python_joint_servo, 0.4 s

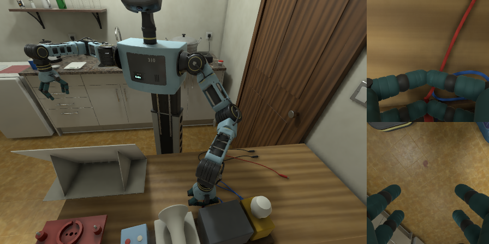R joints 95 126 -86 127 92 -98 14, 236 -501 261, 0 -1 -100, 98 -22 0, 64, tips 19 -40 131, 19 40 131, -19 40 131, -19 -39 131. L joints 24 44 -26 81 51 -92 -56, 469 374 30, -5 -3 -100, -39 92 0, 0, tips 19 4 110, 19 -7 111, -19 -8 108, -19 6 108. Torso joints 818. Base. Camera 815 388 697, -76 -22 -61, -29 96 2
right.servo_j([1.661, 2.195, -1.502, 2.211, 1.605, -1.712, 0.238])
right.gripper.move(0.064)
right.move_thumb(0.019, -0.040, 0.131)
right.move_index(0.019, 0.040, 0.131)
right.move_middle(-0.019, 0.040, 0.131)
right.move_ring(-0.019, -0.039, 0.131)
left.servo_j([0.427, 0.770, -0.445, 1.408, 0.886, -1.611, -0.976])
left.gripper.move(0.000)
left.move_thumb(0.019, 0.004, 0.110)
left.move_index(0.019, -0.007, 0.111)
left.move_middle(-0.019, -0.008, 0.108)
left.move_ring(-0.019, 0.006, 0.108)
torso.move(0.818)
base.move(0.000, 0.000, 0.000)

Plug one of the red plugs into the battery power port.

right.servo_j([1.660, 2.192, -1.503, 2.210, 1.605, -1.712, 0.240])
right.move_index(0.019, 0.040, 0.132)
right.move_middle(-0.019, 0.041, 0.131)
right.move_ring(-0.019, -0.040, 0.131)
left.servo_j([0.445, 0.763, -0.449, 1.382, 0.883, -1.610, -0.990])
left.move_thumb(0.019, 0.004, 0.108)
left.move_index(0.019, -0.004, 0.108)
left.move_middle(-0.019, -0.007, 0.108)
left.move_ring(-0.019, 0.005, 0.108)
